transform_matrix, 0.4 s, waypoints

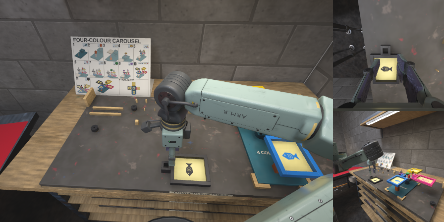R 526 6 99, 0 -1 -100, 100 0 0, 43. Base. Camera 239 5 553, 73 5 -68, 7 -100 0
matrix: -0.002 1.000 -0.004 0.526 1.000 0.001 -0.011 0.006 -0.011 -0.004 -1.000 0.099; gripper: 0.043
base: 0.000 0.000 0.000

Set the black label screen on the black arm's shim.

matrix: -0.001 1.000 0.002 0.517 1.000 0.001 -0.002 0.033 -0.002 0.002 -1.000 0.065
